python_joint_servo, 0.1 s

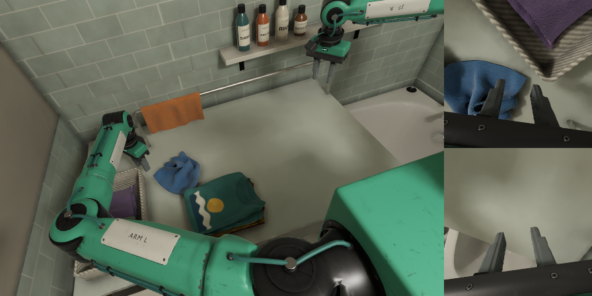R joints 115 31 -109 92 -70 83 -69, 623 -143 315, 1 0 -100, 82 57 0, 36. L joints 78 57 -84 68 86 -85 -41, 666 523 121, -2 -1 -100, 79 61 -2, 37. Torso joints 698. Base. Camera 4 320 820, 66 -10 -74, -29 -95 -13
right.servo_j([2.002, 0.538, -1.909, 1.597, -1.215, 1.456, -1.199])
right.gripper.move(0.036)
left.servo_j([1.365, 0.991, -1.464, 1.184, 1.503, -1.486, -0.722])
left.gripper.move(0.037)
torso.move(0.698)
base.move(0.000, 0.000, 0.000)

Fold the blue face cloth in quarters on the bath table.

right.servo_j([2.001, 0.537, -1.909, 1.596, -1.215, 1.457, -1.200])
left.servo_j([1.336, 0.944, -1.464, 1.116, 1.506, -1.470, -0.901])
